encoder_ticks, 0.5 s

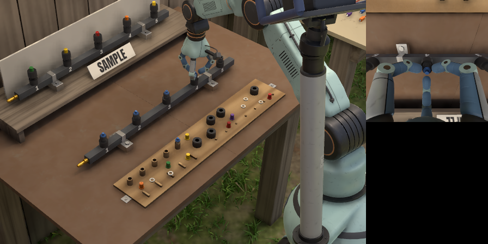R joints 14 40 74 3 57 -75, 566 -140 886, 0 0 -100, 50 87 0, 23, tips 0 -20 132, 17 9 132, -17 9 132. Torso joints 236. Base. Camera -495 1148 2109, 49 -57 -65, -75 -66 2
2203,2500,2895,2081,2693,1193,23,0,-20,132,17,9,132,-17,9,132,236,0,0,2048

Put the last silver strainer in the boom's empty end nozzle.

2165,2427,2989,2074,2671,1233,24,0,-20,133,17,9,132,-17,10,132,236,0,0,2048
